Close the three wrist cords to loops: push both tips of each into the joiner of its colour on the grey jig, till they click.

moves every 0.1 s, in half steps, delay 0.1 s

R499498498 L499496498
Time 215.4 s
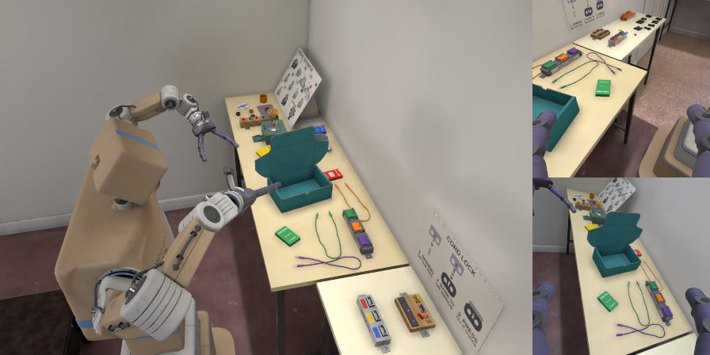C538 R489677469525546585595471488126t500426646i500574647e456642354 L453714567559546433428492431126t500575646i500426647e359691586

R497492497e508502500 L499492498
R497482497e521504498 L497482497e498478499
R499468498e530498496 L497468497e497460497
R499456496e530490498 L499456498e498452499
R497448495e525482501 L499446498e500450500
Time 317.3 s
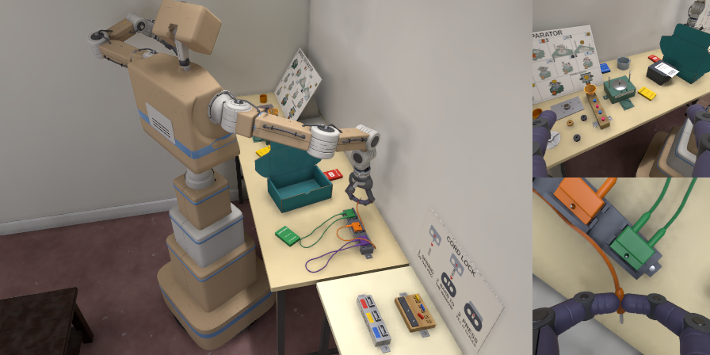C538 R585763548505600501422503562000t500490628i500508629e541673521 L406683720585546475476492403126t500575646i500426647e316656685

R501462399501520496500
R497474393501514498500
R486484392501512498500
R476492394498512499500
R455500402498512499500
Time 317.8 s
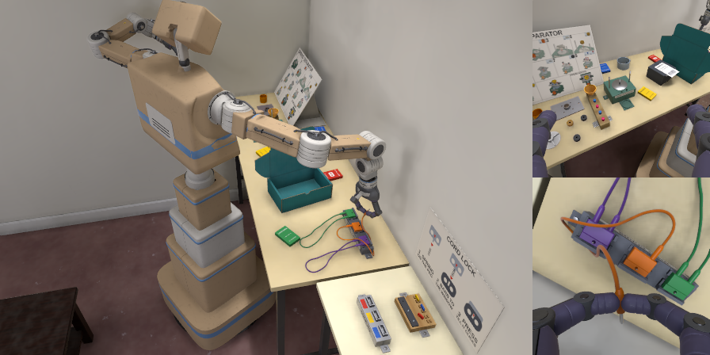C538 R585754521509600501434505575000t500490628i500508629e532668503 L406683720585546475477492403126t500575646i500426647e316656685

R430506422500512500500
R413512455500514500500
R404518488500520500500e435492449 Le500498500
R416522524501528502500
R446524553505532505500
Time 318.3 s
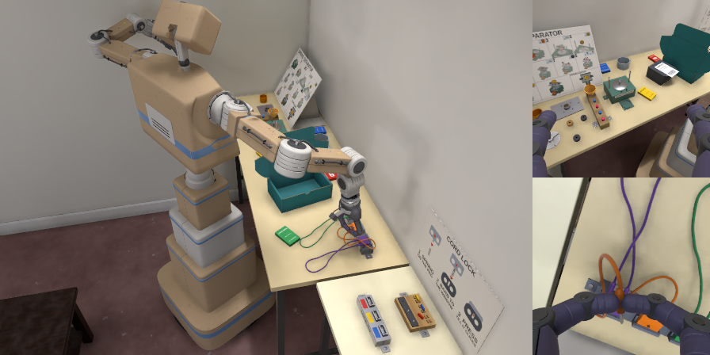C538 R566757504509600499445506584000t500490628i500508629e515664486 L406683720585546476477492403126t500575646i500426647e316655685

R480526563507534510500
R511528557515532513500
R531532544521526514500
R543540531525522515500
R540544520520516510500
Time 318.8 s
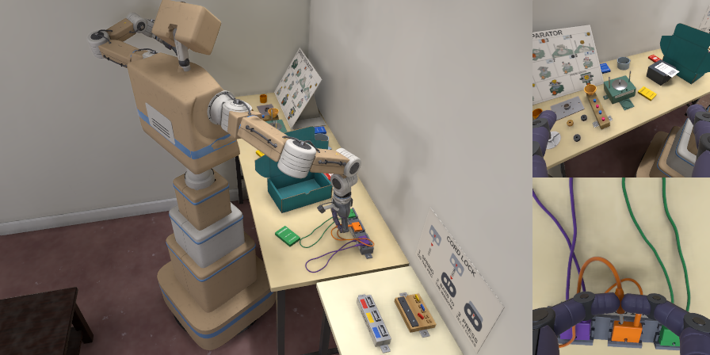C538 R563765518500600508472493596000t500490628i500508629e522667491 L406683720585546475476492403126t500575646i500426647e316655685

R526544509
R512532503
R502512499
R499500498
hold
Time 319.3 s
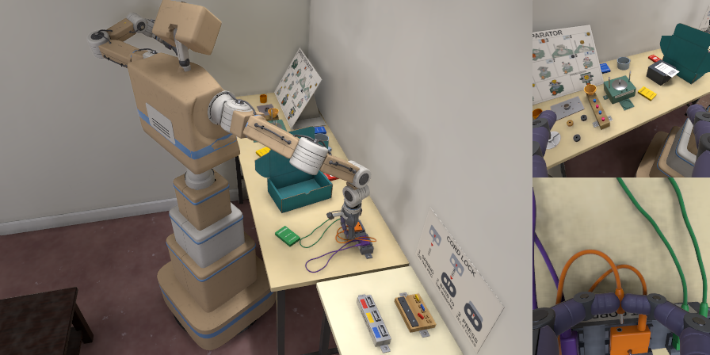C538 R569775521496599516479483596000t500491628i500508629e529671500 L406683720585546476477492403126t500575646i500426647e316655685

hold
R504498501501510502500
R507500504500516506500
R508500502499512504500
R508498502t500519486i500472477
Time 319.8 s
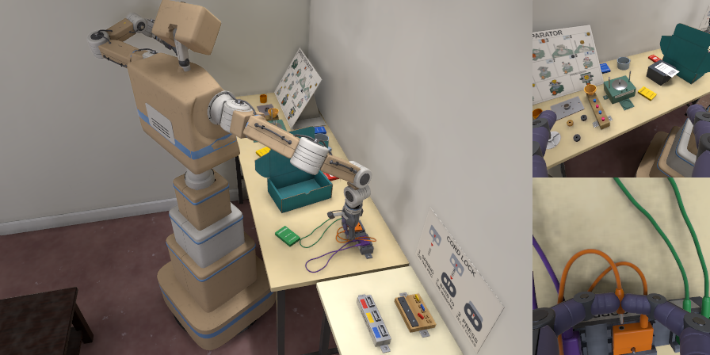C538 R570775522495598517486483597000t500491628i500508629e530671501 L406683720585546476477492403126t500575646i500426647e316655685

R508498500
R510498501
R510498503
R512496503
R512496501
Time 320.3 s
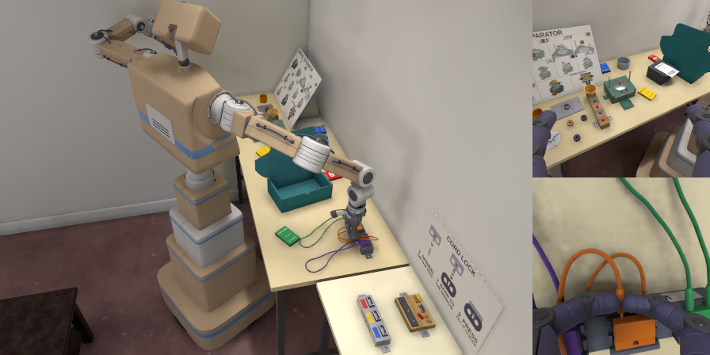C538 R573775523495598517488483598000t500491629i500508629e532672504 L406683720585546476477492403126t500575646i500426647e316655685

R512498501
Rt500517488i500474480
Rt500515490i500477484
R506498502t500513492i500480487
Rt500511494i500483490
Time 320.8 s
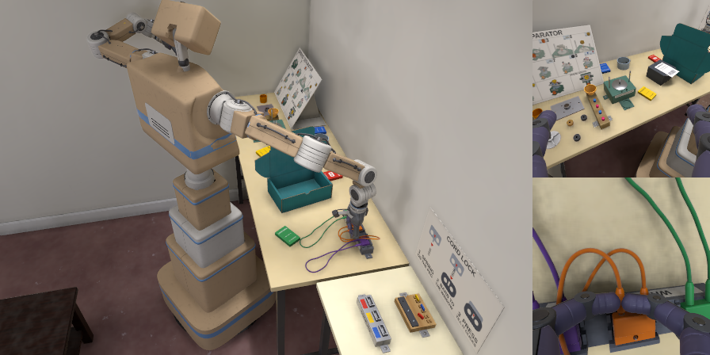C538 R574775523495599517487483598000t500491629i500508630e533673505 L405683720585546475476492403126t500575646i500426647e316655685

Rt500508495i500487492
hold
Rt500510494i500485491
R506500502
R508500502t500511493i500484489
